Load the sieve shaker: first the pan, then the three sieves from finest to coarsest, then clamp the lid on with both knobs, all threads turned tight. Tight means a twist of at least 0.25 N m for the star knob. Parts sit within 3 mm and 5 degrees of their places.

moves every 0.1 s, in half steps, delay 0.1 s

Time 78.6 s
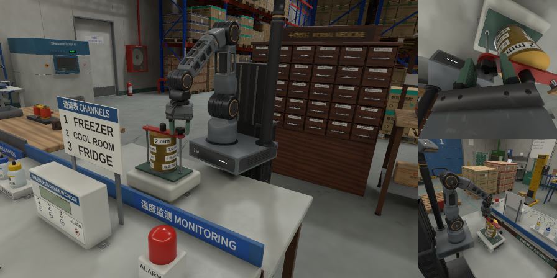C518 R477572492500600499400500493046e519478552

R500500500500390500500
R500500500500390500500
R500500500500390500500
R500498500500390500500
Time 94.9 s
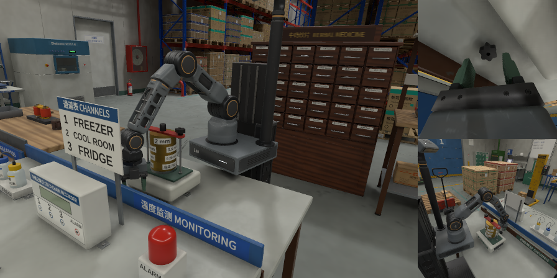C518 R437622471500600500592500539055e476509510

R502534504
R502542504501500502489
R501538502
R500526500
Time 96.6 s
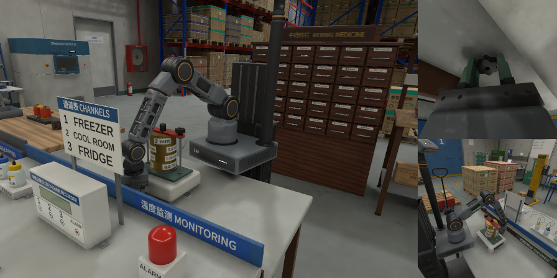C518 R437632471500600500592500539037e473515507

R500472500
R495454498500496500500
R489438496500488500500
R480418497499474498500
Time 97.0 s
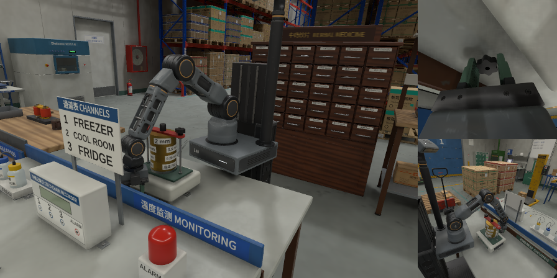C518 R437627471500600500592500540037e475511509

R474404502499460498500
R478398518500454500500
R489398535500452500500
R498400546500452500500
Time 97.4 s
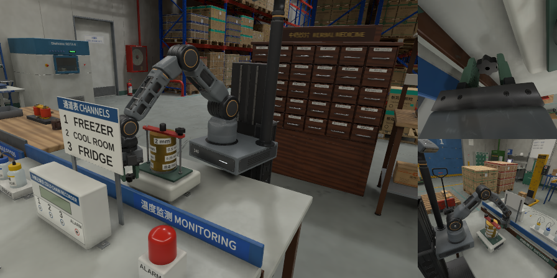C518 R432607472500600500578500562037e479502516

R501404551500452500500
R506406555502452499500
R508408561502452499500
R512414568502452499500
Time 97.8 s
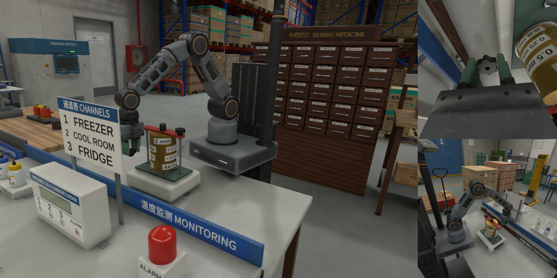C518 R433583485500600500547500588037e490487531

R515420573500452500500
R517426579499450498500
R522436583501452497500
R525454584502458499500
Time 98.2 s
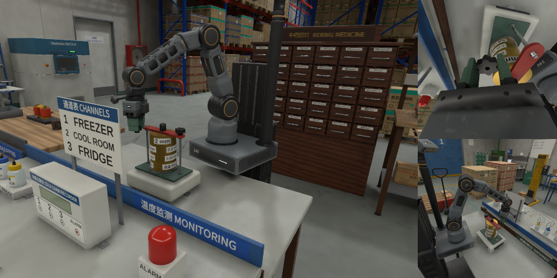C518 R435568499500600499517501599037e500482541

R522474579500466500500
R516490559500478500500
R512502537
R506506517502498499500
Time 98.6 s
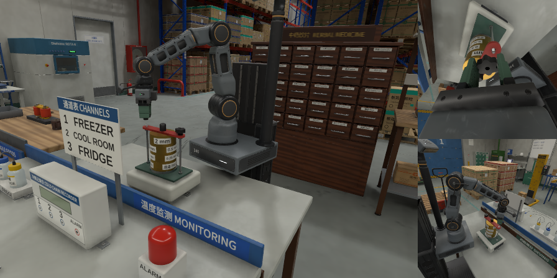C518 R440561515500600499492501600037e510478549

hold
hold
hold
hold
R497504499
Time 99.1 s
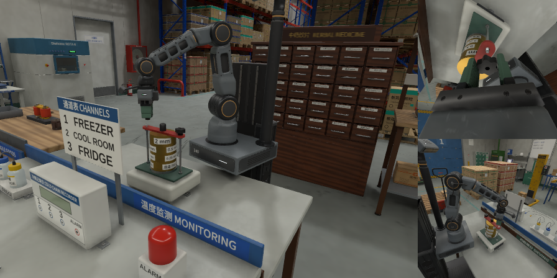C518 R441562517500600500491500600037e511478550

R496508500
R494510501
R494510501501500502500
R496510500
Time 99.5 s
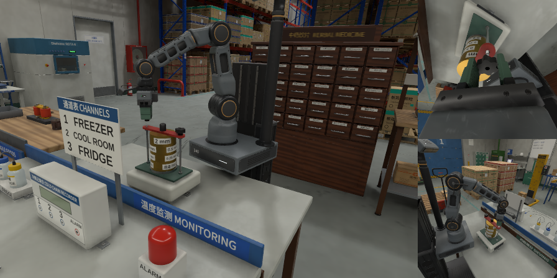C518 R440564517500600500491500600037e510478549

R498510501
R500512500
R500512500
R500512500
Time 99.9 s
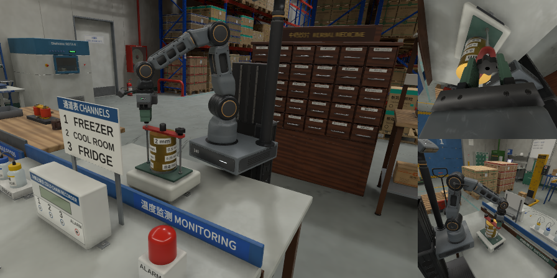C518 R439566517500600500491500600037e508479549

R500510500
R500510500
R500510500
hold
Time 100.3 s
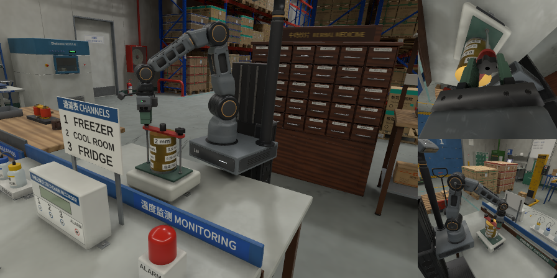C518 R439568517500600500491500600037e507479548

R500504500
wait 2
R499504498500544500500
R499504498500590500500
R499504498500608500500
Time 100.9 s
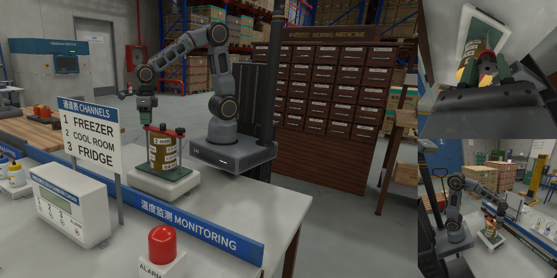C518 R439568517500600500512500599037e507479548

R499504498500610500500
R499504498500610500500
R499504498501610502500
R499504498501610502500
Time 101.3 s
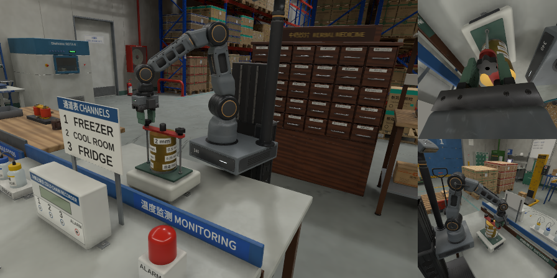C518 R439569517500600500580500560037e507479548

R499504498501610502500
R499504498500610500500
R499504498500608500500
R499504498501608502500
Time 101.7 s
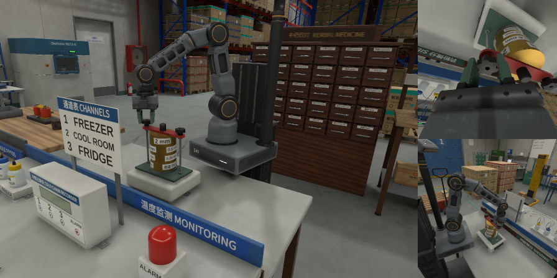C518 R439569517500600500600500494037e507479548

R497506499501610502500
R497506499501610502500
R497506499501610502500
R497506499501610502500
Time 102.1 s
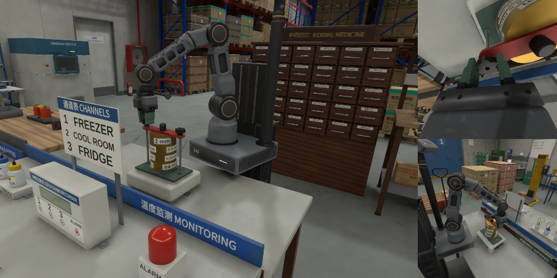C518 R440569517500600500565500424037e507479548

R497506499501610502500
R497506499503610501500
R497506499503610501500
R497506499503610501500
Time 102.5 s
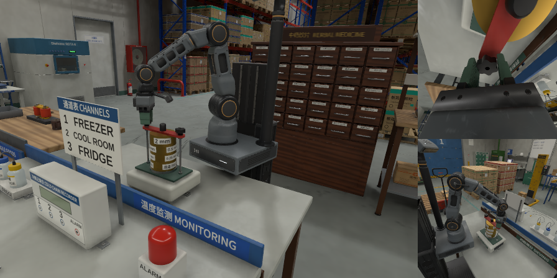C518 R440569517500600500480500402037e507479548

R497504499503610501500
R497504499503610501500
R497506499500610500500
R497506499500610500500
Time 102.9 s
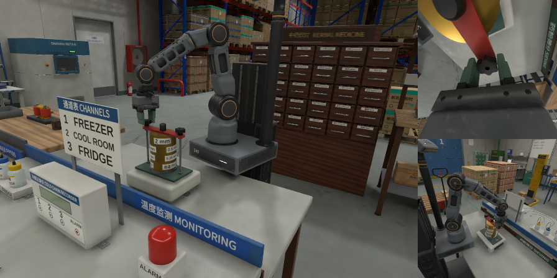C518 R439569517499600500415499447037e507479548

R497506499500610500500
R498506501500608500500
R498506501500608500500
R498506501500610500500
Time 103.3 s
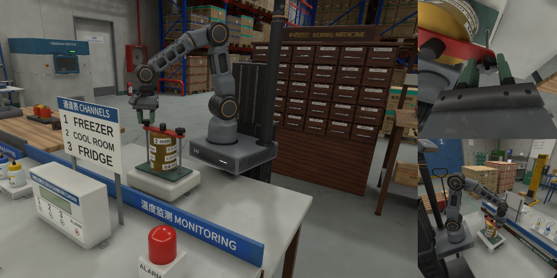C518 R439569517499600500403500523037e507479548

R498506501502604499510
R500506500502570499509
R500506500500532500500
R500506500500512500500
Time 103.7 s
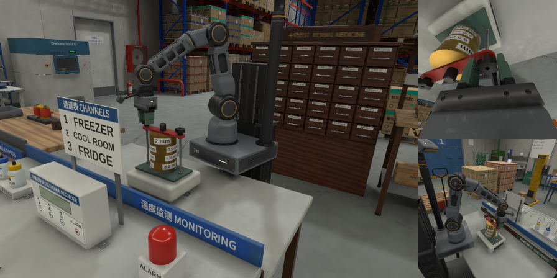C518 R439569517500600500434500575037e507479548

hold
hold
R500498500
hold
hold
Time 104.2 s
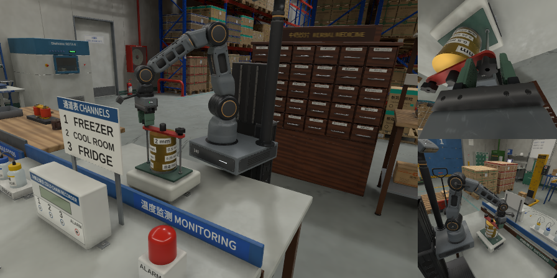C518 R439569517500600500436500577046e507479548

hold
R500500500500454500500
R500500500500408500500
R500500500500392500500
R500500500500392500500
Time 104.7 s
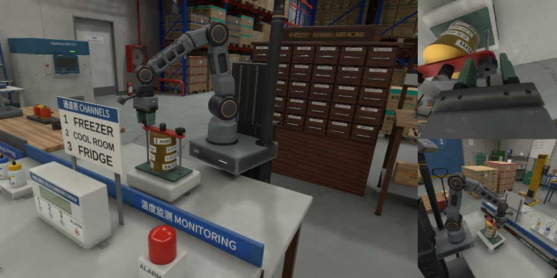C518 R439569517500600500410499543046e507479548

R500500500500390500500
R500500500499390498500
R500500500499390498500
R498500501500390500500
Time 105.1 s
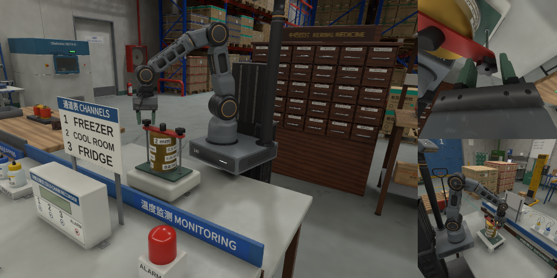C518 R439569517500600500404500473046e507479548

R500500500500390500500
R500500500500390500500
R500500500500390500500
R500500500500390500500
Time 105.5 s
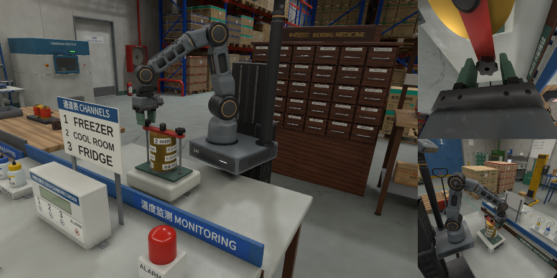C518 R439569517499600500463500407046e507479548

R500500500499390498500
R500500500499392498500
R500500500500392500500
R500500500500390500500
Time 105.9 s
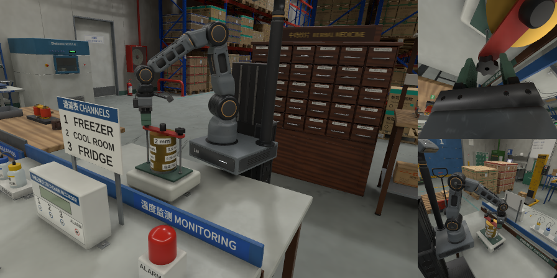C518 R439569517500600500533500405046e507479548

R500500500500390500500
R500502500500390500500
R500500500500390500500
R500500500500390500500
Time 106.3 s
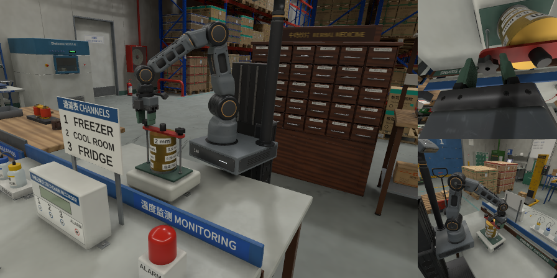C518 R439569517500600500591500459046e507479548

R500500500500390500500
R500500500500392500500
R500500500500392500500
R500500500500390500500
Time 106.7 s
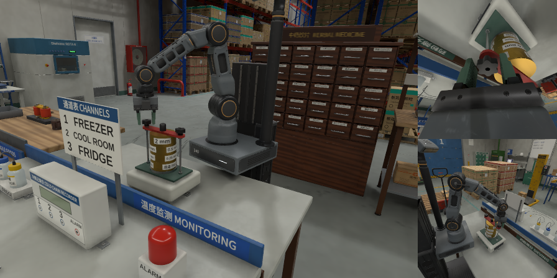C518 R439569517499600500592500539046e507479548

R500500500500390500500
R500500500500390500500
R500500500500390500500
R500500500500398500460
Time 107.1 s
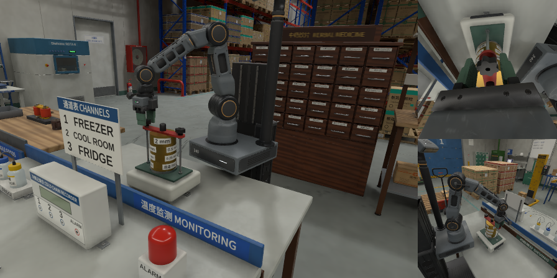C518 R439569517499600500535500594046e507479548

R500500500500432500460
R500500500500476500460
R500500500500536500500
R500500500500584500500
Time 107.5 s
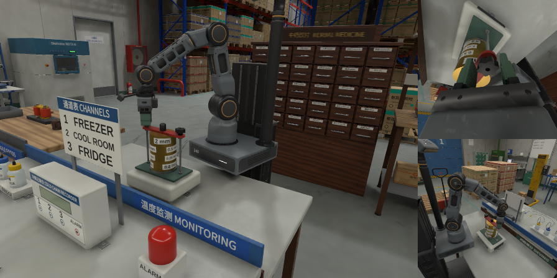C518 R439569517499600500489500599043e507479548

R500500500500606500461
R499500498500610500500
R499500498500610500500
R499500498500610500500
